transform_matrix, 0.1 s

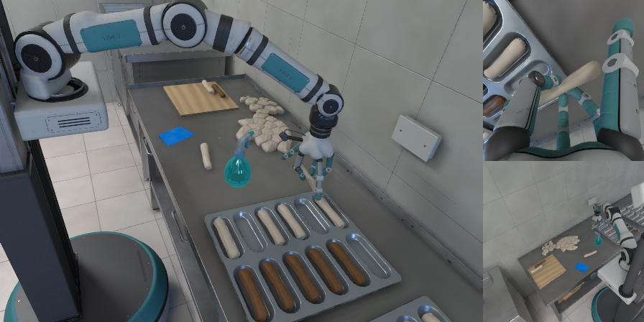R 703 -310 847, 0 0 -100, 100 -3 0, 23, tips 0 -19 147, 102 -33 138, 12 16 146, -12 16 146, -99 -32 140. Base. Camera 128 -948 1467, 38 72 -58, 91 -41 8
matrix: 0.034 0.999 -0.004 0.703 0.999 -0.034 0.001 -0.310 0.001 -0.004 -1.000 0.847; gripper: 0.023; thumb: 0.000 -0.019 0.147; index: 0.102 -0.033 0.138; middle: 0.012 0.016 0.146; ring: -0.012 0.016 0.146; little: -0.099 -0.032 0.140
base: 0.000 0.000 0.000

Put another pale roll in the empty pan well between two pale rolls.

matrix: 0.035 0.999 -0.002 0.685 0.999 -0.035 -0.005 -0.367 -0.005 -0.001 -1.000 0.846; gripper: 0.008; thumb: 0.000 -0.014 0.145; index: 0.105 -0.034 0.136; middle: 0.010 0.013 0.145; ring: -0.010 0.014 0.145; little: -0.099 -0.032 0.139
